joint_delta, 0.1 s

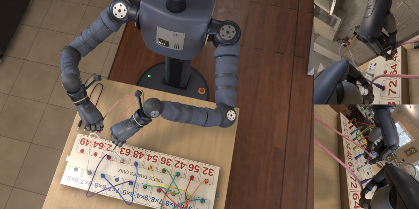R joints 47 41 -24 110 70 -75 -23, 570 -170 107, 36 10 -93, 45 85 26, 1, tips 14 35 125, 16 57 126, 7 44 66, -10 42 58, -21 40 53. L joints 73 17 -60 98 46 -67 14, 599 -65 129, 39 -8 -92, -54 78 -30, 0, tips 14 -35 124, 16 -58 126, 6 -44 66, -10 -42 58, -22 -41 53. Torso joints 645. Base. Camera 842 189 1291, -35 -13 -93, -31 95 -1

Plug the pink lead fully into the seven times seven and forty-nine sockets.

R576465502369543434597499t501508498i501492498m500500500r500500500l500500500 L510462550367560506568499t503492498i501508497m500500501r500500500l501501500 B500500500
